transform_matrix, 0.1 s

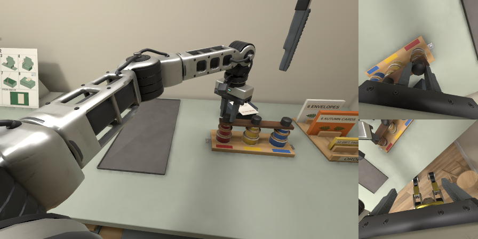R 399 15 380, 0 0 -100, 0 -100 0, 110. L 598 206 126, 0 0 -100, 25 97 0, 31. Base. Head 37 35. Camera 111 53 448, 65 49 -57, 60 -80 0
right matrix: 1.000 0.000 0.000 0.399 0.000 -1.000 0.000 0.015 0.000 0.000 -1.000 0.380; gripper: 0.110
left matrix: -0.970 0.245 0.004 0.598 0.245 0.970 -0.002 0.206 -0.004 -0.001 -1.000 0.126; gripper: 0.031
base: 0.000 0.000 0.000
head: 0.647 0.612

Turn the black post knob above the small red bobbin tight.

right matrix: 1.000 -0.001 0.000 0.398 -0.001 -1.000 0.000 0.015 0.000 0.000 -1.000 0.380
left matrix: -0.970 0.243 0.001 0.597 0.243 0.970 0.001 0.206 0.000 0.002 -1.000 0.127; gripper: 0.022
head: 0.648 0.612
